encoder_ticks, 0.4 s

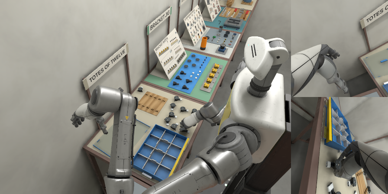R joints -10 49 -63 132 -27 -53 25, 321 -176 27, 33 -21 -92, 63 78 5, 19, tips 15 26 134, 16 76 135, 7 47 73, -11 44 66. L joints 56 66 -22 125 67 -102 57, 601 306 490, 0 0 -100, -100 0 0, 104, tips 9 10 133, 25 -112 135, 6 -113 135, -11 -113 131. Torso joints 831. Base. Camera 185 668 1133, 32 -64 -70, -91 -41 -3
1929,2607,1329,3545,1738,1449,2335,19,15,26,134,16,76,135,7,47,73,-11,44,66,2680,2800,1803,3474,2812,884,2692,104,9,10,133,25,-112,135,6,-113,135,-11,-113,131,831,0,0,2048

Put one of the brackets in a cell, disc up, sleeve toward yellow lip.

1964,2600,1307,3645,1773,1332,2294,4,14,32,133,16,71,135,7,47,73,-11,44,66,2680,2800,1803,3474,2813,884,2692,104,9,10,133,25,-112,135,6,-113,135,-11,-113,131,831,0,0,2048
